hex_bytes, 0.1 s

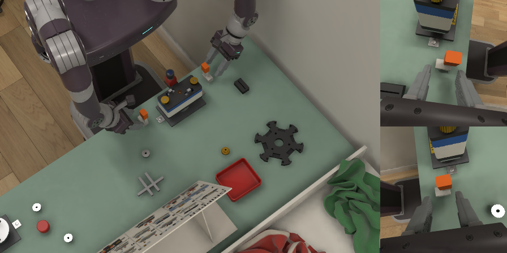R -227 1779 882, 45 83 33, 59 0 -81, 44. L 27 1786 1074, -43 84 -33, -59 1 81, 46. Base. Camera 1833, -3 90 43, 100 3 0

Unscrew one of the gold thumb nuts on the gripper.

8488067737EE7A483F9808047F57C8800800800824800800800
